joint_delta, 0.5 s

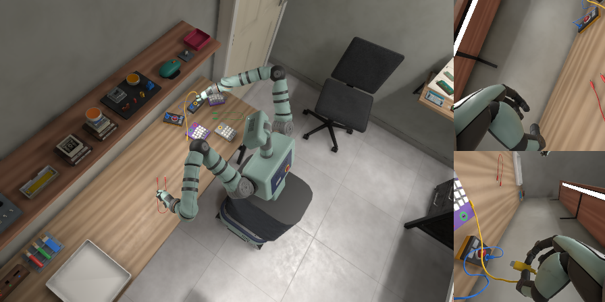R joints 158 64 -141 105 -109 -10 -162, 649 -97 201, 69 13 -71, 10 95 28, 2, tips 15 28 90, 19 48 92, 5 38 53. L joints 145 30 87 123 -22 -139 -82, 393 514 241, 38 24 -89, -92 23 -33, 14, tips 14 -21 90, 14 -58 91, 5 -36 62. Torso joints 100. Base. Camera 39 744 1533, 18 -44 -88, -82 -56 12

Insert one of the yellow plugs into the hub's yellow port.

R285532608396241478518498t502517489i500484489m500500500 L501500499500500500500499t500500500i500500500m500500500 B500500500
